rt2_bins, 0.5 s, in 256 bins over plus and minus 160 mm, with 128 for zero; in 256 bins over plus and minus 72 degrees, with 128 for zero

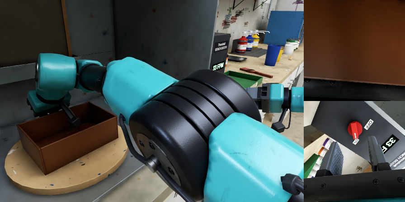R 575 -271 102, 95 25 -20, -4 71 71, 46. L 967 203 61, 60 3 -80, -5 100 0, 18. Camera 369 362 346, 64 -65 -40, -71 -71 2

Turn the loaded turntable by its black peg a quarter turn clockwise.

0 128 128 128 128 128 128 130 125 97 128 128 128 99 222
